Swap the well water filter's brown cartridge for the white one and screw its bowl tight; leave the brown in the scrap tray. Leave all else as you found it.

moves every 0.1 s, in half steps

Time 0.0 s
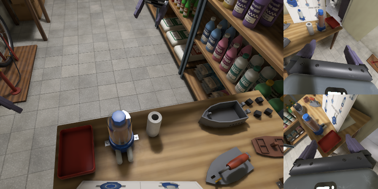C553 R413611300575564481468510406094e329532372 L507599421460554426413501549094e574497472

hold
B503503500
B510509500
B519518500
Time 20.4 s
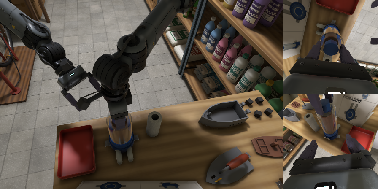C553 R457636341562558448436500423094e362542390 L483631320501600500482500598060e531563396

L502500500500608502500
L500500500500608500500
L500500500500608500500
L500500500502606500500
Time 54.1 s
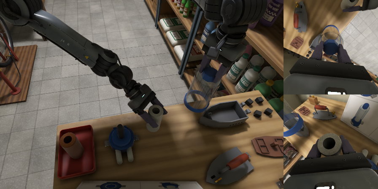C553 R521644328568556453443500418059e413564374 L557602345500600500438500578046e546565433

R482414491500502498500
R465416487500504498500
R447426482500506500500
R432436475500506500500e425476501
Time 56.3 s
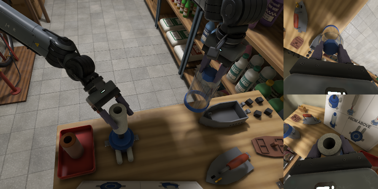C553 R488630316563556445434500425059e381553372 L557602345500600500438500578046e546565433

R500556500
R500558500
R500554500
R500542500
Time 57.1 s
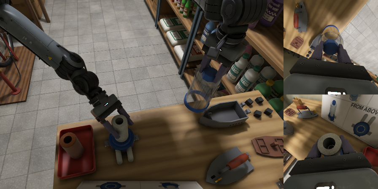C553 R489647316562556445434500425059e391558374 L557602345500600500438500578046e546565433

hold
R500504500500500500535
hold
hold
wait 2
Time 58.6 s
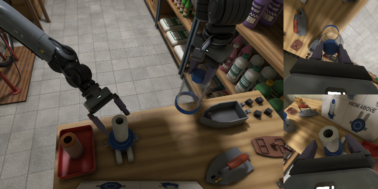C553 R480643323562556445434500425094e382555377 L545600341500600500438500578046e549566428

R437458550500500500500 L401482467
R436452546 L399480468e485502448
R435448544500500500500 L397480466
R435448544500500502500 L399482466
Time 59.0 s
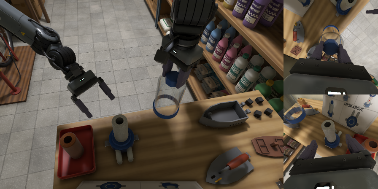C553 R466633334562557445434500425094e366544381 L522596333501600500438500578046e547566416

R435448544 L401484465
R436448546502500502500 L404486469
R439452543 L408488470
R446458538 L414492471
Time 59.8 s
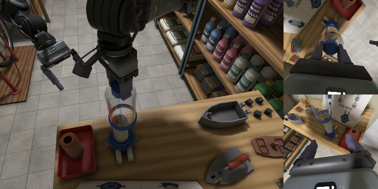C553 R445616348561558446434500425094e349523383 L486596321500600500438500578046e533562395

L483554495
L494570499
L500580500
L502586500
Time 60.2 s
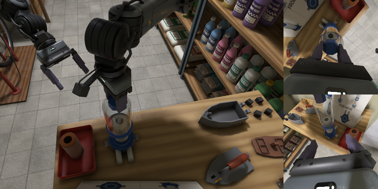C553 R445616348561558446434500425094e349523383 L483611320500600500438500578046e531563397

L502584500
L500572502
L500552500
L502534500
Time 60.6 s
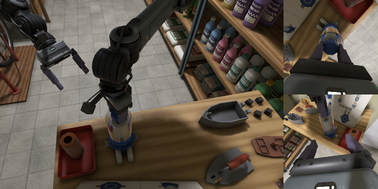C553 R445616348561558446434500425094e349523383 L483627321500600500438500578046e529563398

L502518500
L500510500
hold
hold
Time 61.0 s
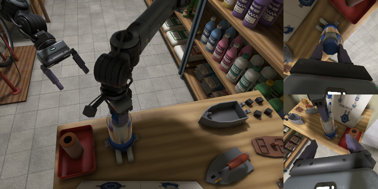C553 R445616349561558446434500425094e349523383 L484630321500600500438500578046e528562398

L500502498500530500500
L500502498500564500500
L500502498500588500500
L500502498500602500500
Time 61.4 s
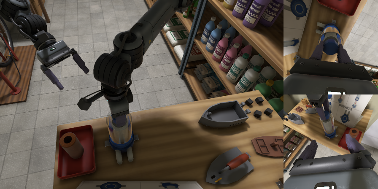C553 R445616349561558446434500425094e349523383 L484630321500600500475500597046e530563398

L500502498500608500500
L500502498500610500500e512496481
L500502498500610500500
L500502498500610500500
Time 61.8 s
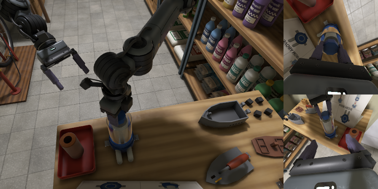C553 R445616348561558446434500425094e349523383 L484630321500600500546500589046e532562395

L500502498500610500500
L500502498500608500500
L500502498498608500500e514486458
L500502498498610500500
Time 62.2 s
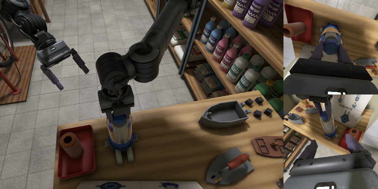C553 R445616348561558446434500425094e349523383 L484630321500600501599500516046e533560388

L500502498498610500500
L500502498498610500500
L498502498498610500500
L498502498498610500500
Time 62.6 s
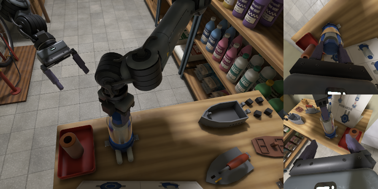C553 R445616348561558446434500425094e349523383 L484630321500600501578500437046e536555378

L498502498498610500500
L498502498498610502500
L498502498498610502500
L498502498500608502500
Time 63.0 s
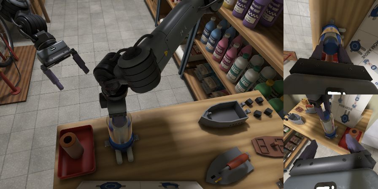C553 R445616348561558446434500425094e349523383 L484630321500600500516500401046e541549368

L498502498500608500500
L498500498500610500500
L498500498500610500500
L498500498500610500500
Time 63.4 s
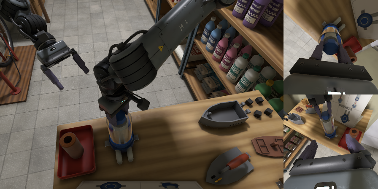C553 R445616348561558446434500425094e349523383 L484630321500600500430500429046e543543361

L498500498500610500500
L498500498500610500500
L498498498500610500500
L498498498500608500500
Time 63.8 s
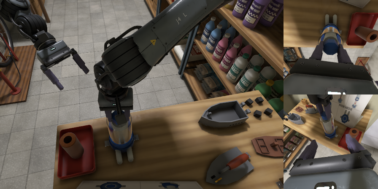C553 R445616348561558446434500425094e349523383 L484630321500600500400500505046e544537355

L498498498500608500500
L500498498500606500500
L500498498500594500500
L500498498500576500500
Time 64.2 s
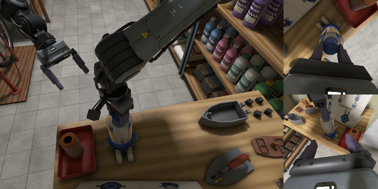C553 R445616348561558446434500425094e349523383 L484630321500600500433500574046e544531350

L500498498500542500500
L500498498500514500500
hold
hold
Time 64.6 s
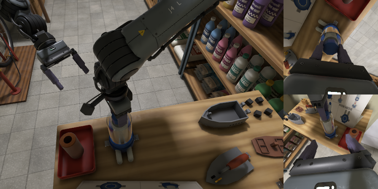C553 R445616349561558446434500425094e349523383 L484630321500600500448500585046e543529349

L500498498500498500515
hold
hold
hold
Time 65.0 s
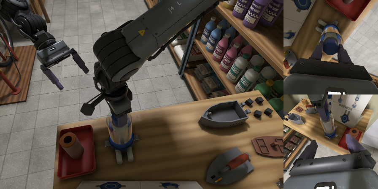C553 R445616348561558446434500425094e349523383 L483630320500600500447500585054e543529349

hold
hold
L500502502500496500500
L500502502500476500500
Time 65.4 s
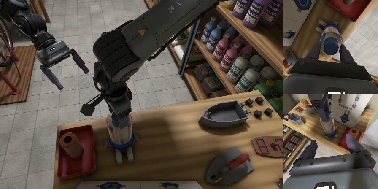C553 R445616348561558446434500425094e349523383 L483630320500600500444500583061e543529349

L500502500500452500500
L500502500500424500500
L500502500500402500500
L500502500500394500500
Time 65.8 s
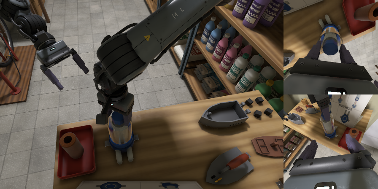C553 R445616348561558446434500425094e349523383 L483631320500600500410500544061e544534352

L502502498500392500500
L500502498500392500500
L500500500500392500500
L498500502500392500500
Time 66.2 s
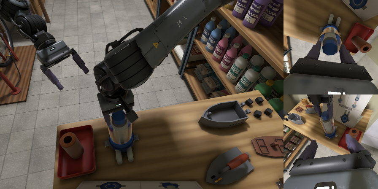C553 R445616348561558446434500425094e349523383 L483631320500600500412500453061e544540357

L500500500500392500500
L500500500500392500500
L500500500500392498500
L498502500500392498500e487532535
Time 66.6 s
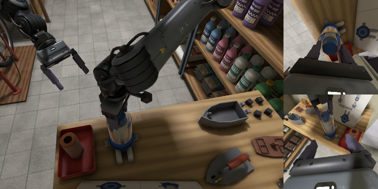C553 R445616348561558446434500425094e349523383 L483631320500600500475500403061e542546364

L498500500500392500500
L500500502500392500500
L502500498500392500500
L500502500500392500500
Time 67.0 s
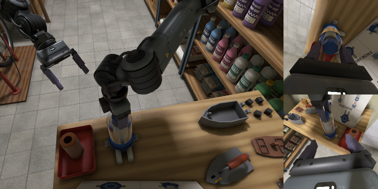C553 R445616348561558446434500425094e349523383 L484631320500600501556501417061e539552372

L498500500500394498500
L498500500500394498500
L500500500498392500500
L502500500498392500500
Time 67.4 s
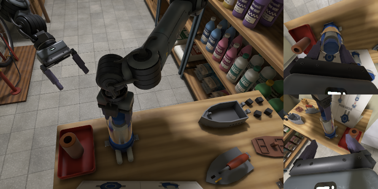C553 R445616348561558446434500425094e349523383 L483631320500600500599500486061e535558382

L500500500500394500500
L498500498500394500500
L500500500498392498500
L500500500498392498500
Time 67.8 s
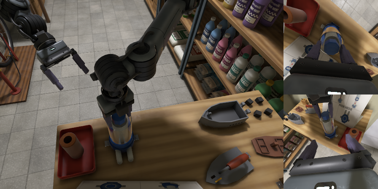C553 R445616348561558446434500425094e349523383 L483631320500600500577500564061e532561391

L500500500498394500500
L500500500500394500500
L500500500500394500500
L500500498498394498500
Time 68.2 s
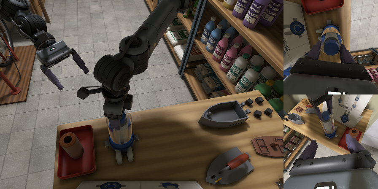C553 R445616348561558446434500425094e349523383 L483631320500600501504499600061e530563396

L500500500498396498500
L500500500500414500500
L500500500500440500500
L500500498500468498500e504498497
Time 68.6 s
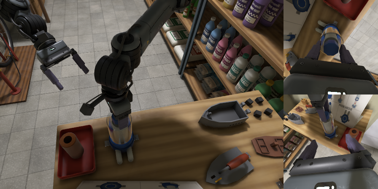C553 R445616348561558446434500425094e349523383 L483631320500600500449500586061e528563398

L500500500
hold
hold
L500500500500500502460
L500500500500500500460
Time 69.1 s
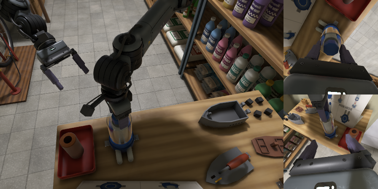C553 R445616348561558446434500425094e349523383 L484631320500600500447500585061e529563397

L498500500500500500460
hold
L500500500500500500460
L502500498498502500490
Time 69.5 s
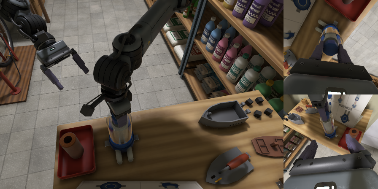C553 R445616348561558446434500425094e349523383 L483631320500600501447499585046e529563397

L502500498498506500490
L502500498500530500490
L502500498500560500500
L502500498500586500500
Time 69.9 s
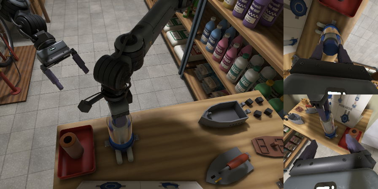C553 R445616349561558446434500425094e349523383 L483631321500600500469499595046e529563397

L502500498498602500500
L501500496498608500500
L501500496498610500500
L501500496498610500500e512492471
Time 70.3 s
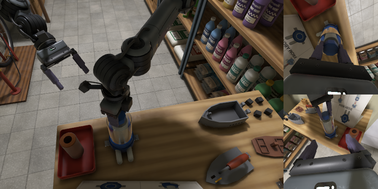C553 R445616349561558446434500425094e349523383 L483631321500600501547499588046e531562395

L501500494498608500500
L501500494498610500500
L501500494498610500500
L500500492498610500500
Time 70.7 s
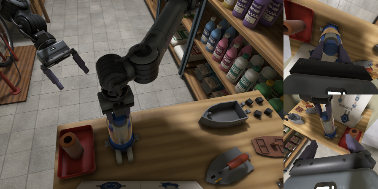C553 R445616349561558446434500425094e349523383 L484631321500600501597500524046e533560388

L498500492496610501500e519480451
L498500492496608501500e524476446
L496500493496608503500
L496500493498610502500
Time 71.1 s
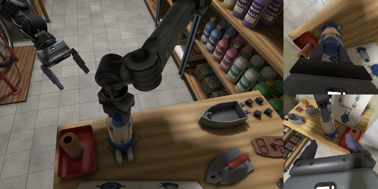C553 R445616349561558446434500425094e349523383 L484631321501600501583500445046e537555377

L496500493498610502500
L494500493498610502500
L494500493500610502500
L495500495500610502500
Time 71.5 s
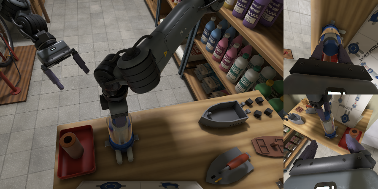C553 R445616349561558446434500425094e349523383 L484631321501600500514500401046e541549368

L493500495500608502500
L493500497500608502500
L493500497502608502500
L493500497502610502500
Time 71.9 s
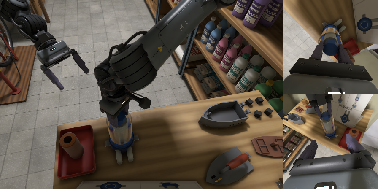C553 R445616348561558446434500425094e349523383 L484631320500600499437500423046e544543361

L496500499502610500500
L496500499500610500500
L496500499500610500500
L496500501500610500500
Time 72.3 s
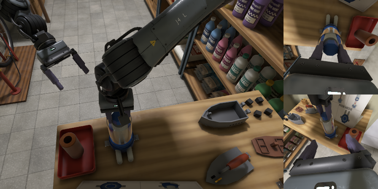C553 R445616348561558446434500425094e349523383 L484631320500600500400500496046e544537355

L498500500500608500500
L498500500500608500500
L500500500500606500500
L500500500500592500500
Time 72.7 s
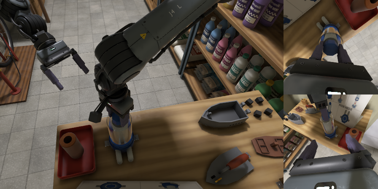C553 R445616348561558446434500425094e349523383 L483632320500600500423500564046e543530349

L500500500500572500500
L502500498500542500500
L502500498500514500500
hold
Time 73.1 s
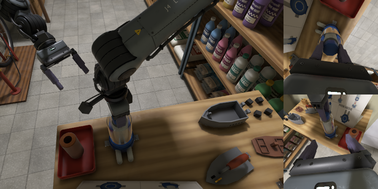C553 R445616349561558446434500425094e349523383 L483632320500600500459500591046e542527347

hold
L502500498500498500515
hold
hold
hold
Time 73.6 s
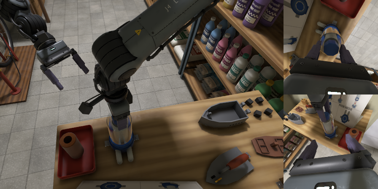C553 R445616348561558446434500425094e349523383 L483632320500600500459500591061e542527347

hold
hold
L500500502500488500500
L500500502500464500500
L498500500500436500500
